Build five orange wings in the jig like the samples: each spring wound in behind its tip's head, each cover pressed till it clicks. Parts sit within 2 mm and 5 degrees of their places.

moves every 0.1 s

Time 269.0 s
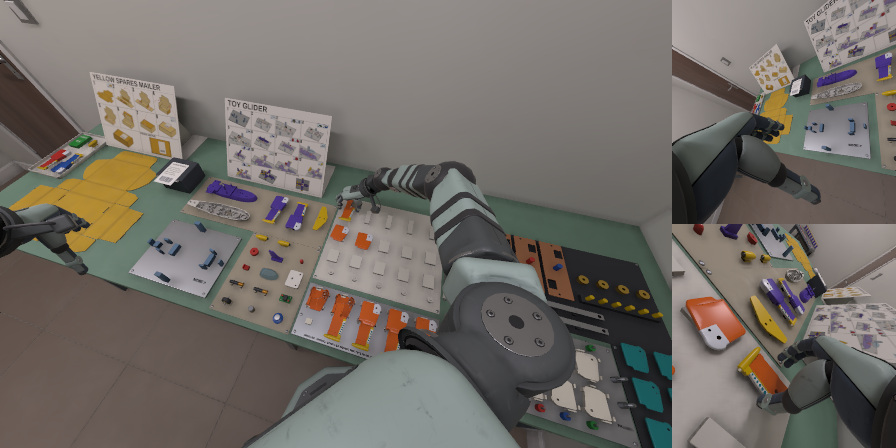C554 R511679395498600506404496529051t513507605i520571606m505571605r492534555e554587335 L393589304500600500552500415081t513510603i518411604m503411605r489410602e408513218 E469554

R497511498t500504500i500496500m500495500
R498512498500500499500t500504500
R500508499t500504500i500496500m500495500
Rt500504500i500495500m500495500
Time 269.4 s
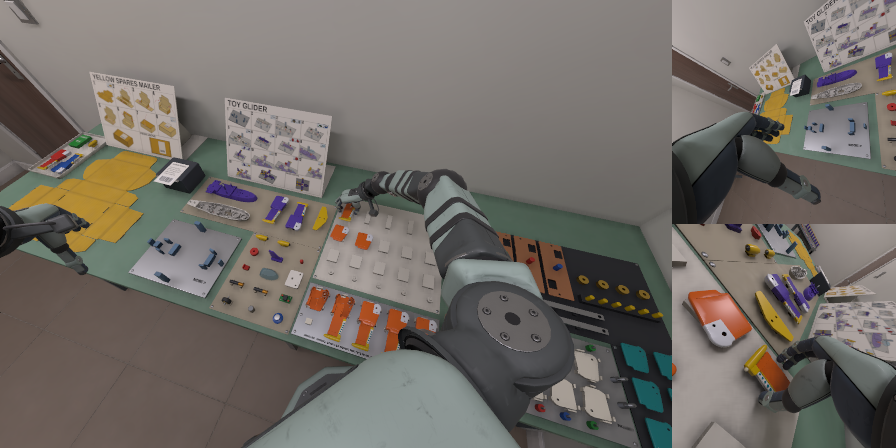C554 R510684395499600506404497529043t513511605i520567606m505566605r492534555e551592334 L393589304500600500552500415081t513510603i518411604m503411605r489410602e408513217 E469554

R500501498t500504500i500494500m500495500
Rt500504500i500494500m500495500
Rt500504500i500494500m500495500
Rt499500500i500498500m501500500
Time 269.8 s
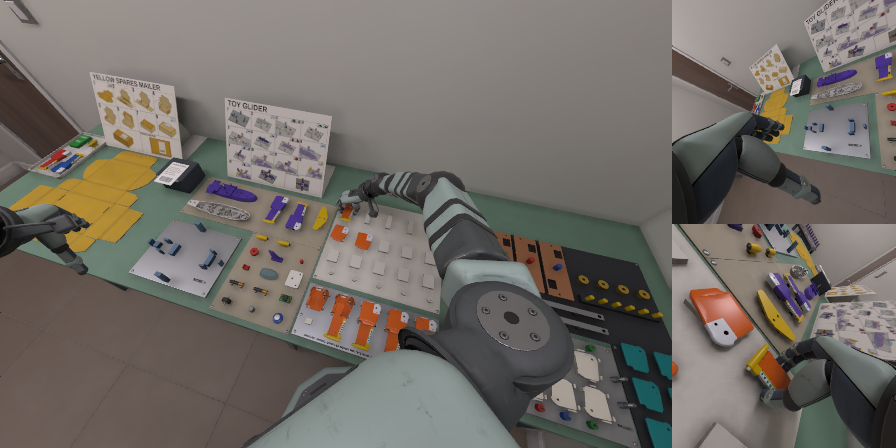C554 R510685395499600506404497529035t513514605i520561606m505561606r492534555e551593334 L393589304500600500552500415081t513510603i518411604m503411605r489410602e408514218 E469554

Rt500509499i499496499m500497499
Rt501517497i499492498m500494498r500500498
Rt502523494i499489497m500490496
Rr500500497
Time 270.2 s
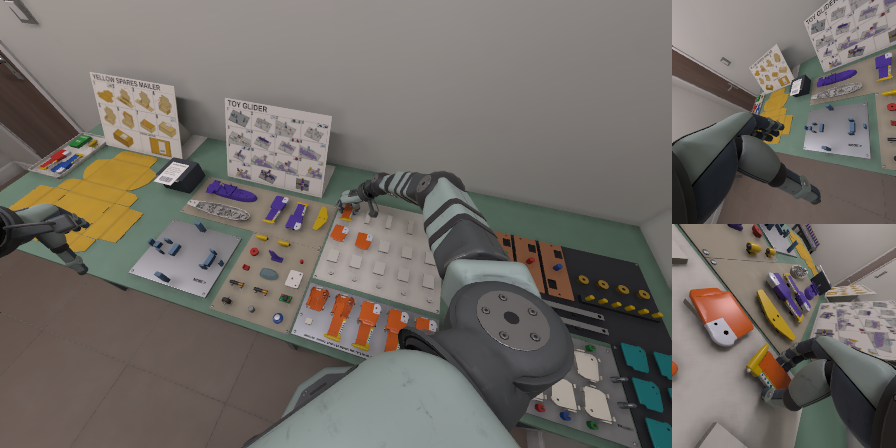C554 R510685395499600506404497529032t512516605i520560606m505561605r492534554e551593334 L393589304500600500552500415081t513510603i518411604m503411605r489410602e408514217 E469554

R500498499t502523494i498488497m500488496
R500494498i498488497r500500498
R500489498m499489497r500500498
R500480498
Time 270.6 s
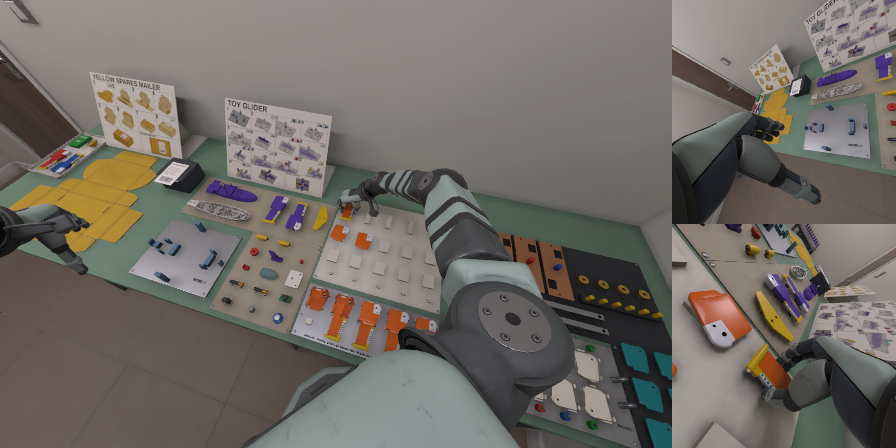C554 R510683395499600506404497529032t512516604i520560605m506560605r492534551e552590334 L393589304500600500552500415081t513510603i518411604m503411605r489410602e408513217 E469554

R499472496t503523494r500500498
R496468488498500499500
R493470476496499496500r500500498e512461501
R489481463494498494500
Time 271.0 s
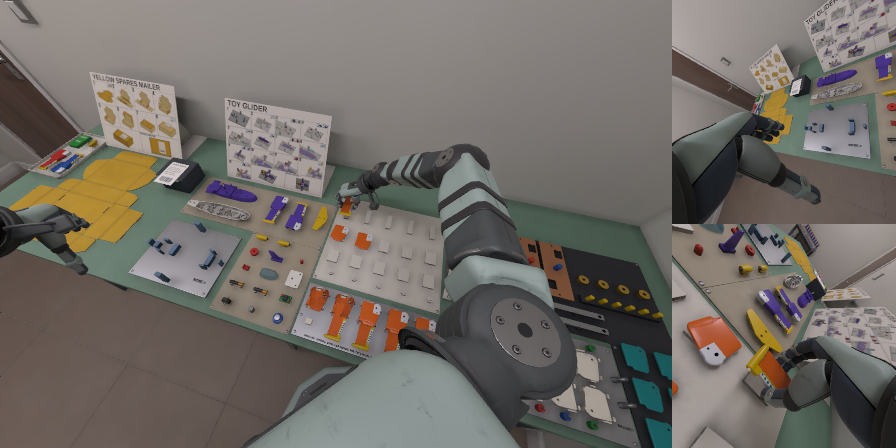C554 R509671390501600503404500529032t513516605i520560605m505560605r492534549e557576335 L393589304500600500552500415081t513510603i518411604m503411605r489410602e408513217 E469554

R485492452492498492500
R484499448491498491500r500501499
R483499448491498491500
R483500447491498491500
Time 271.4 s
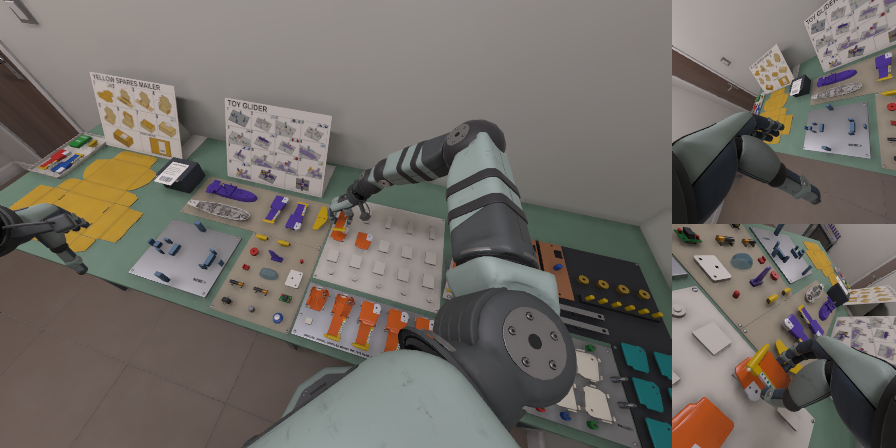C554 R503669370513599492404514525032t513516605i520560605m505560605r492535548e556566335 L393589304500600500552500415081t513510603i518411604m503411605r489410602e408513218 E469554

R483500447492498491500
R484499448492497491500r499501499e484491501
R484499449491498492500e482494501
R484500448491498492500e476495501
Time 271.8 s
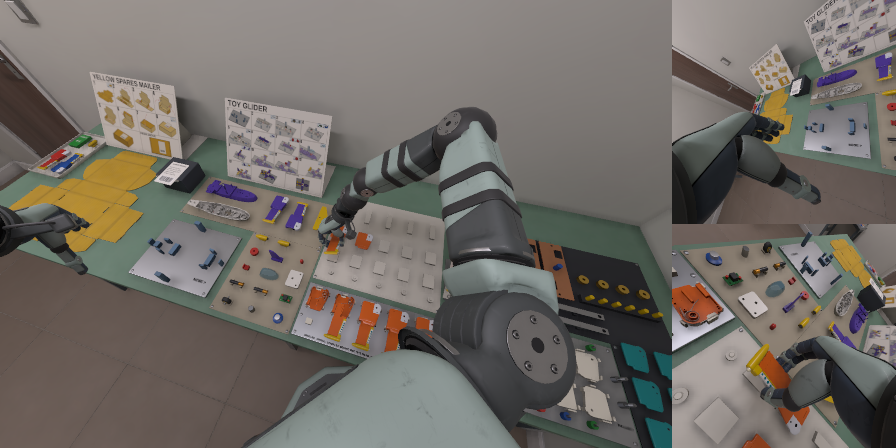C554 R497669348526595481406529519032t513516605i520560605m505560605r491536547e550561336 L393589304500600500552500415081t513510603i518411604m503411605r489410602e408513218 E469554

R484500448491498491500e472497501
R484500448491498491500
R484501448491498491500
R484501448491497491500
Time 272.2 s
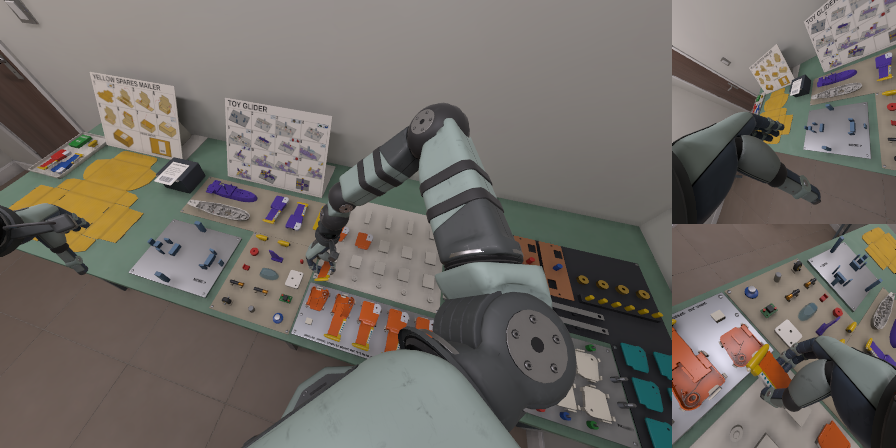C554 R491669327538588470410543512032t513516605i520560605m505560605r491536547e538560336 L393589304500600500552500415081t513510603i518411604m503411605r489410602e408514218 E469554

R484500448491497491500
R485500451492498492500
R487501454493499493500
R490502464494499494500
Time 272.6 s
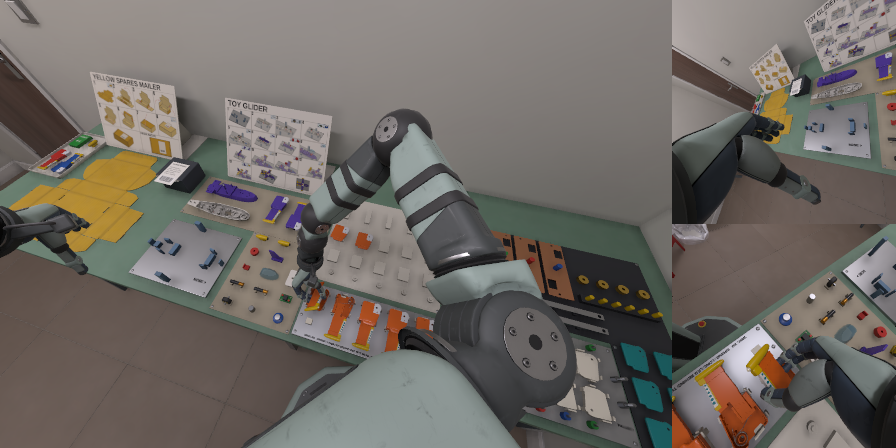C554 R485670306549578462416554504032t513516605i520560605m505560605r491536547e525562334 L393589304500600500552500415081t513510603i518411604m503411605r489410602e409514218 E469554

R493502474495499496500
R496502484
R498501491499500499500
Rt501523494i499488497
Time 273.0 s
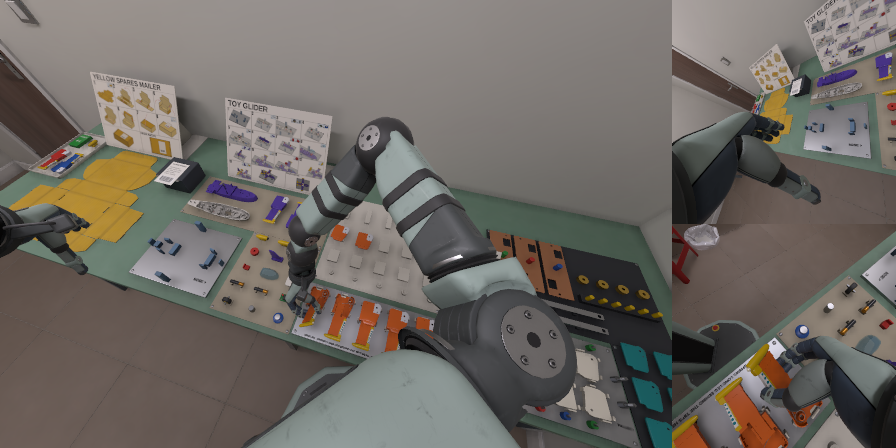C554 R483670298553574459419558500032t513516605i520560605m505560605r491536547e519564333 L393589304500600500552500415081t513510603i518411604m503411605r489410602e409514218 E469554

hold
hold
hold
hold
hold
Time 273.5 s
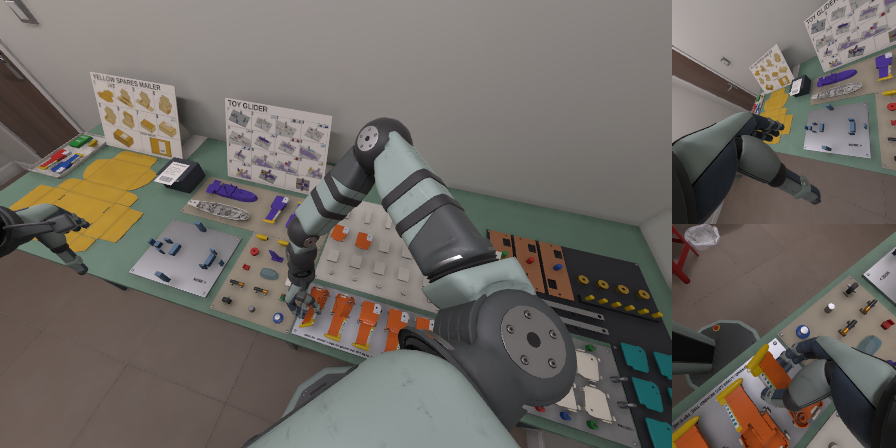C554 R483670298553574459419558500032t513516604i520560605m505560605r491536547e519564333 L393589304500600500552500415081t513510603i518411604m503411605r489410602e408514218 E469554

hold
hold
hold
R502500500
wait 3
R502505499500500499500
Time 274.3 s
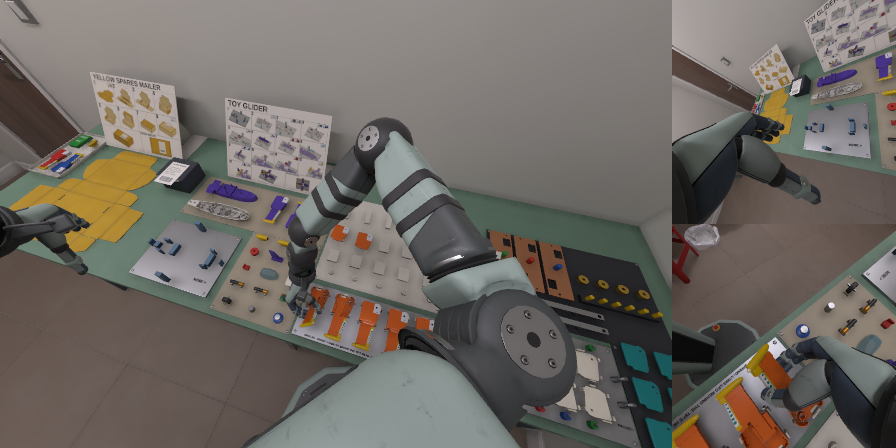C554 R483671298553574459419558501032t513516604i520560605m505560605r491536547e519564333 L393589304500600500552500415081t513510603i518411604m503411605r489410602e408514218 E469554

R503510499500501497500
R503510499
R501507500
hold
